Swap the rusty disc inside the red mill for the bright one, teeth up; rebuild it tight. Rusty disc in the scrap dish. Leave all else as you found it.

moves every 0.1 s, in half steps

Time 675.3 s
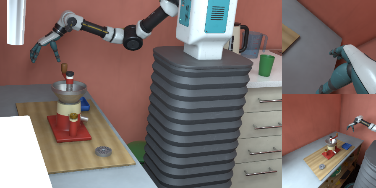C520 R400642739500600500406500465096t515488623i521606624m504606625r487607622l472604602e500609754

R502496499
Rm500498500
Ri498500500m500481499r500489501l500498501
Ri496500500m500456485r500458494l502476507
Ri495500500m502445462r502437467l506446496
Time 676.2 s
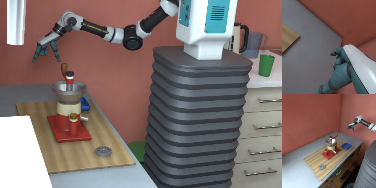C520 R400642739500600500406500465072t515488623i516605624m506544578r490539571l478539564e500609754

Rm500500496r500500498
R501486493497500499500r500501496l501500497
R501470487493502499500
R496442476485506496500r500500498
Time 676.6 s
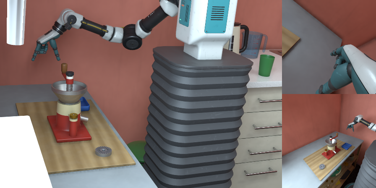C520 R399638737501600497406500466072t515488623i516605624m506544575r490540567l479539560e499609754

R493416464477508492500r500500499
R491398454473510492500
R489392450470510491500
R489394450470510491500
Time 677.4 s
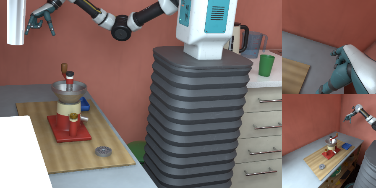C520 R396605721508593465403500477072t515488623i516605624m506544575r490540566l479539560e487598750

hold
hold
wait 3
R504494498
R506494498
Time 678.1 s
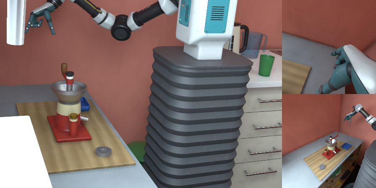C520 R396604721508593463403500478072t515488623i516605624m506544575r490540566l479539560e486598750

hold
hold
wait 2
B498505502
B495513507
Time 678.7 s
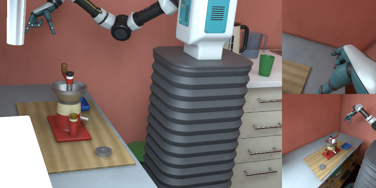C520 R396605720508593463403500477072t515488623i516605624m506544575r490540566l479539560e487598750

B490522512
B487530516
B483537520
B480543523
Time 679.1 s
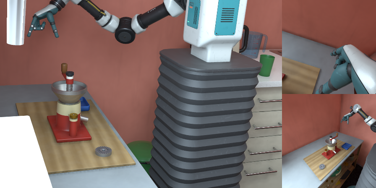C520 R404604702510593464404500473072t515488623i516605624m506544575r490540566l479539560e493598737

B478548525
B477552527
B476553529
B476553529
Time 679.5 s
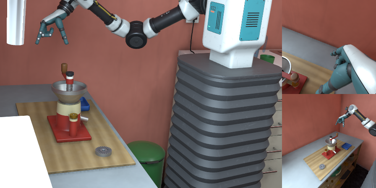C520 R420604672513593465406500465072t515488623i516605624m506544575r490540566l479539560e506598714

R503496501 B476552528
B478549526
B480544524
B483538520
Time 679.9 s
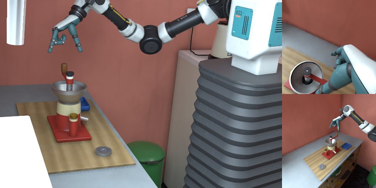C520 R438604644515593466409499458072t515488623i516605624m506544575r490540566l479539560e519598693

B485532517
B489524513
B494514508
hold
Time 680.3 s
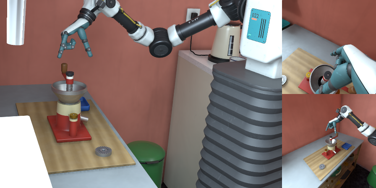C520 R448604631516593467411499454072t515488623i516605624m506544575r490540566l479539560e527597683

hold
hold
hold
hold
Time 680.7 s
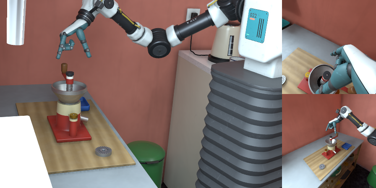C520 R446605632517593466411500454072t515488623i516605624m506544575r490540566l479539560e527598683

hold
hold
hold
hold
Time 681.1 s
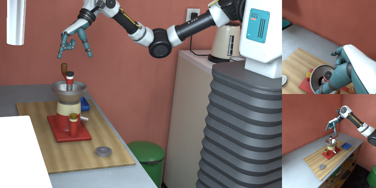C520 R447604631517593467411500454072t515488623i516605624m506544575r490540566l479539560e527598682

hold
hold
R504498498503510503500t500505501i500495501
R502504499508520503500t500512501i500489501
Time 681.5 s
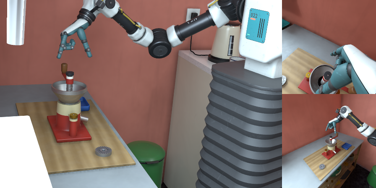C520 R447604631516593467410499456070t515489623i516604624m506544575r490540566l479539560e527598682

R502510499511528504500t500513501i500487501
R500510500513532505500t500513500i500487500
R500512500515534504500t500512500i500487500
R498512501517536504500t500513500i500487500
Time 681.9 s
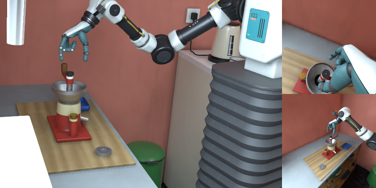C520 R446607631506596472403500476045t515505624i516587625m506544575r490540566l479539560e530603676

R498512501516536502500t500513500i500488500
R497510499516536502500t501516499i501485499m500500498r500500499l500500499
R497512499515536500500t500502500i500497500m500500499
R498512501515536500500t499501500i499500500
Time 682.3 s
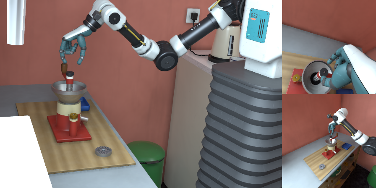C520 R444610632500598482400500501022t516521624i516572625m506544573r490540566l479539559e532607664

R498512501517536499500m500500501
R498512501516536497500
R497512499515536496500
R496510500514534496500
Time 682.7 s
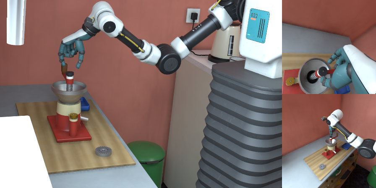C520 R443614633498600493403500526025t515519624i515575625m506544574r490540566l479539559e533606653

R497508499514528496500
R498506501510522498500
R500502500506514499500
R503498501
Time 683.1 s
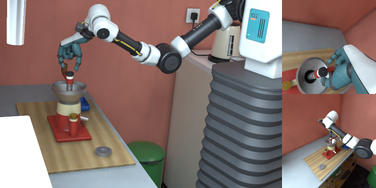C520 R442616633500600500409500541025t515519624i515575625m506544574r490540566l479539559e533604647

hold
hold
hold
R504510498
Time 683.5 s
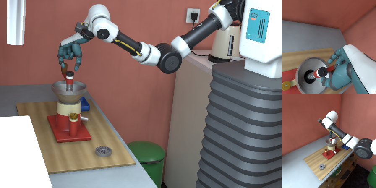C520 R442616633499600500409500542025t515519624i515575625m506544574r490540566l479539559e533604646

R504520500
R505526502
R504522500
R502512499
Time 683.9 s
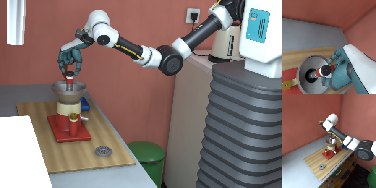C520 R443621633500600500409500541025t515519624i515575625m506544574r490540566l479539559e534606647

hold
hold
R504496500t500506500i500495500
Rt500512500i500489500
Rt500512500i500489500
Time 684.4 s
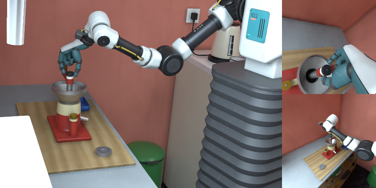C520 R443621633500600500409500541018t515524624i515570625m506544574r490540566l479539559e535606648

Ri500492500
Rt501507498i501495498m500500499
Rt502520493i503483493m500500497r500500497l500500498
Rt504531487i505472487
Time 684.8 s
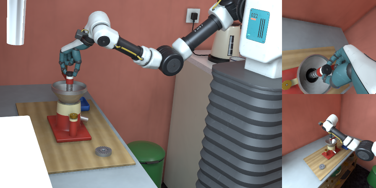C520 R443621633500600500409500542012t514527624i516565624m506544572r490540564l479539558e535606648

R502496499500500500500m500500497r500500497l501500497
Rt505533487i505471488m500500497r500500497
Ri503471488m500500497l501501498
Rm500500497r500500497l500501498
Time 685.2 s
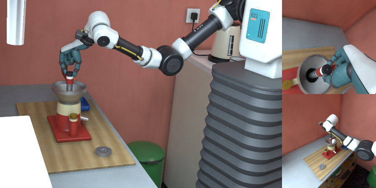C520 R443621633500600500409500541011t514528624i515565624m506544569r490540561l479540555e535606647

R502494499500500500500m500500497l500500498
R502496499500496500500m500500497r500501497l500500498
R502496499500476500500
R502496499500456500500m500500497r500501498l500501498
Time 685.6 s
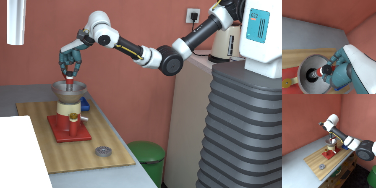C520 R443621633500600500405500532011t515528624i515564624m506544565r490541558l479540553e535607649

R503494501500444500500
R503496501500436500500
R502496499500416500500m500501499r499501499l500501499
R502496499498394501500
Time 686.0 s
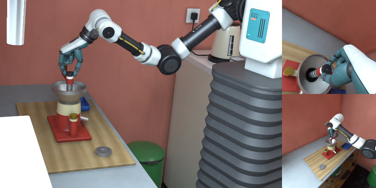C520 R443621633501600501402501482011t518528624i515564624m506545563r490541557l478541551e534608659

R502496499498382501500
R502496499498386501500t499525491i504478492r500501499
R502494499498424501500t499508498i501492498r501500500
R504494498498466501500t499499500i500501500
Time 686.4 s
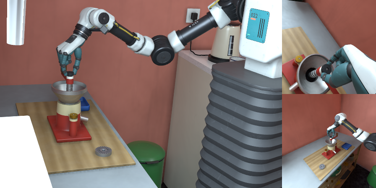C520 R443621633500600500431500427012t519528624i515565625m506545563r490542556l478542551e529602672

R504496498t500497500i500503500r500499501
Rt499495500i500505500
Rt498485499i500515500m500499505r499499504l500500503
Rt497487500i500512501m500498507l501498505
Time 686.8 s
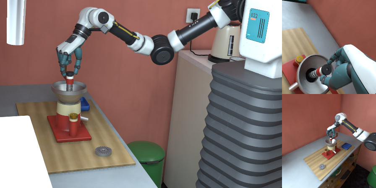C520 R443621633500600500432500426027t517518624i515575625m506544565r490541559l478541553e529602673

Rt497492500m500498508r500501505l500499503
Ri500502500m500500506r500500505l501498505
Rm500501504r500500504
R507496501m500501503r500499503
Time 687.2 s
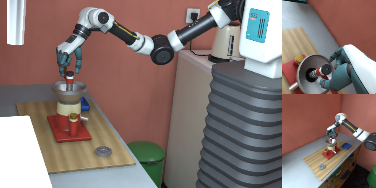C520 R443621633500600500432500426033t515513624i515580625m506544573r490541564l479539558e529602673

R525496507500502500500r500500502l500500502
R543494514500506500500
R553494517500506500500
R550494520500506500500
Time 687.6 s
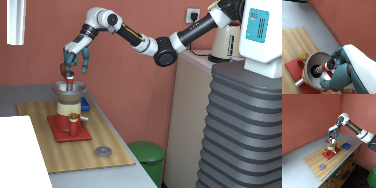C520 R450621635500600500430499428037t515513624i515587625m506544574r490541566l479539560e533605679

R537496534499506498500i501494500
R519496550502506499500i500490500
R498496546502506499500i498489500
R482498529i497493499
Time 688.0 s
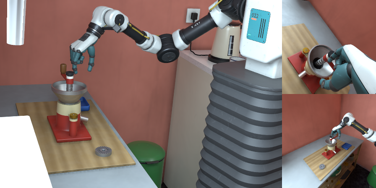C520 R453621643500600500428500431032t515513624i515577625m506544574r490541566l479539560e536605691

R477500508499504498500i499499500
R478496499500504500500i500502500
R480494498i500503500
R481494497501502502500i500503500
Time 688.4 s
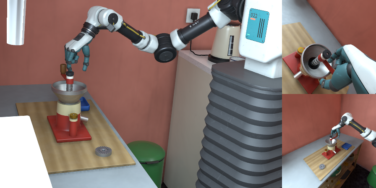C520 R448621644500600500426500432032t515513624i515578625m506544574r490541566l479539560e533603688

R484496478501504502500
R488496457500506500500
R505496450500506500500
R525496452500506500500
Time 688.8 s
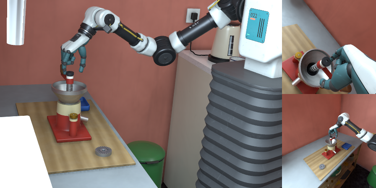C520 R446621637500600500423500436035t515513624i513583625m506544574r490541566l479539560e532604679

R545496472500504500500
R552496499500504500500i503495500
R543496534500506500500i502494500
R525498553500506500500i501492500
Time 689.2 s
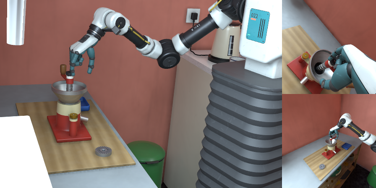C520 R454621637500600499421500438035t515513624i518582625m506544574r490541566l479539560e536608683

R503498547500506500500i499492500
R486498528i499496500
R479498507i499501500
R478496501502502499500i499503500
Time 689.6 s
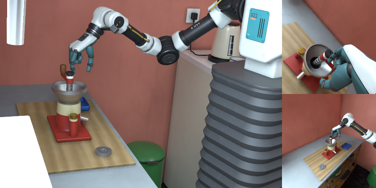C520 R451621643500600499420500440032t515513624i516577625m506544574r490541566l479539560e536606689

R481496502
R482496499500504500500
R481496480500504500500i499504500
R484496459501506502500
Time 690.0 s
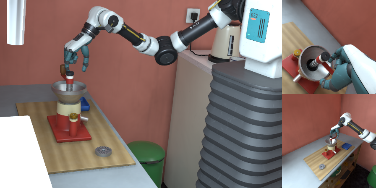C520 R447621641501600500418500442032t515513624i514578625m506544574r490541566l479539560e534605684

R500496450501506502500i500501500
R521496452500506500500
R541496469500504500500
R551496493500506500500i503495501
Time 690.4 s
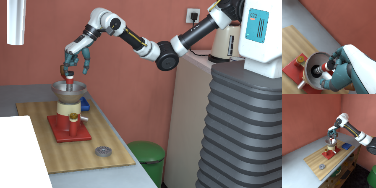C520 R450621633500600500416500446036t515513624i514586625m506544574r490541566l479539560e535608675

R546496526500506500500i502493500
R530496550500506500500i501491500
R507498547i499493500
R488498529500504500500
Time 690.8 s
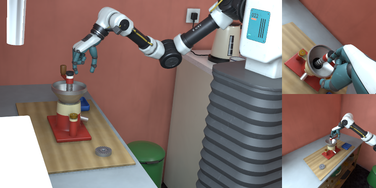C520 R454621641500600499414500449032t515513624i516577626m506544574r490541566l479539560e538609686

R482498510i499501500
R482496503502502499500i499503500
R483496505502502499500
R482496503500504500500
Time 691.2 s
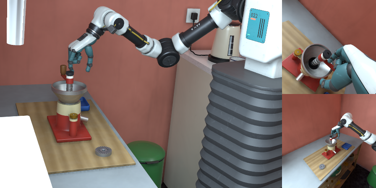C520 R450621643501600500413500450032t515513624i515577626m506544574r490541566l479539560e536608685

R478496483i500504500
R478496459501504502500
R493496449501506502500
R515496450500506500500
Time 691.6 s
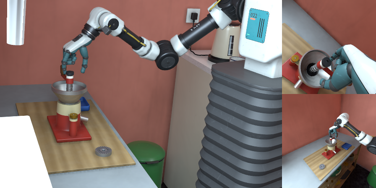C520 R447621636500600500411500453035t515513624i514583625m506544574r490541566l479539560e534608675

R538496466500506500500i502498500
R550496489500506500500i502495500
R549496523500506500500i501494500
R535496546500506500500i500493500
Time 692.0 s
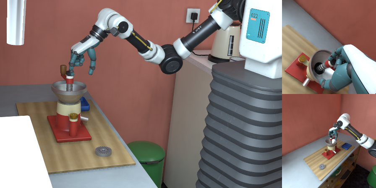C520 R455620635500600499410500457035t515513624i517582626m506544574r490541566l479539560e538612675

R513498545i499493500
R491498530502504499500i498497499
R481498512500504500500i499501500
R481496506
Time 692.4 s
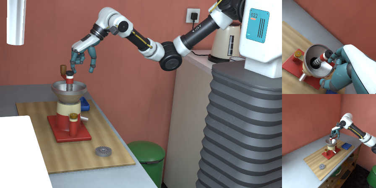C520 R453621641500600500409500459032t515513624i515577625m506544574r490541566l479539560e538610682

R483496507500502500500i500503500
R483496505500502500500
R477496486500504500500i500505500
R473496464500506500500
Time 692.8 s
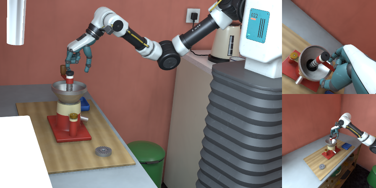C520 R448621640500600499408500461033t515513624i515579625m506544574r490541566l479539560e536609679

R489496450500506500500i500501500
R510496448501506502500
R534496462501506502500
R548496486500506500500i502495501
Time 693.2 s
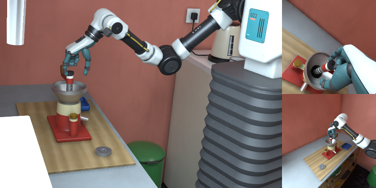C520 R450621632500600500406500466036t515513624i515584625m506544574r490541566l479539560e536611668

R549496518502506499500i501494501
R540496542502506499500
R518498542i499492500
R496498532500504500500
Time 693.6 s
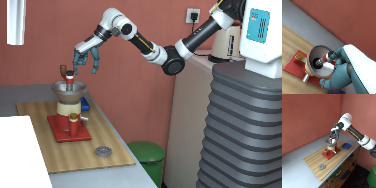C520 R456620638500600500405500468032t515513624i516577626m506544574r490541566l479539560e540613676

R483498516i499500499
R482496510500502500500i499502499
R484494509500502500500i500503500
R483494507500504500500i500504500
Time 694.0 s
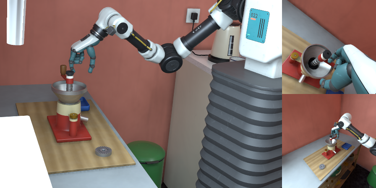C520 R452620641500600500405500470032t515513624i515577625m506544574r490541566l479539560e538611678

R476496489500504500500
R466498467500506500500i500502500
R460498456500506500500
R462498457501506502500
